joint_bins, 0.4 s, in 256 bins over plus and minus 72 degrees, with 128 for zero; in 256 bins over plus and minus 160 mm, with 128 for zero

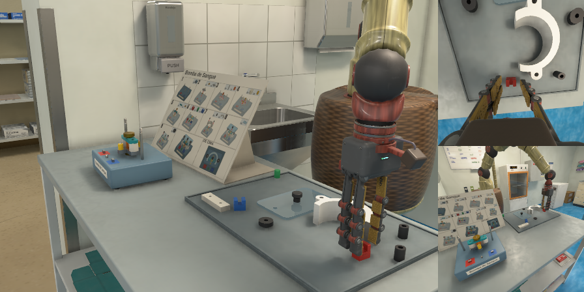R joints -17 37 30 71 0 42 132, 672 199 51, -1 0 -100, -91 41 0, 45. Torso joints 313. Camera 1337 393 401, -76 -58 -28, -61 79 0

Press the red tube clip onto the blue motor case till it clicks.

128 130 129 127 128 126 128 87 128
